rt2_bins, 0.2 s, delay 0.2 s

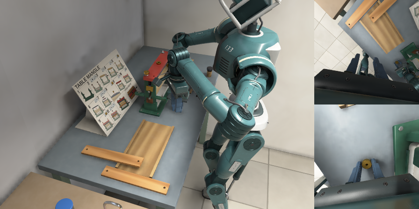R 321 -55 17, 0 0 -100, 96 -26 0, 29. L 336 290 306, 0 0 -100, 34 -94 0, 40. Base. Camera 350 1136 952, 5 -79 -61, -100 -7 0

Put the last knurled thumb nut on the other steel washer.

0 128 128 131 128 128 128 218 128 128 128 128 128 128 161 128 128 128
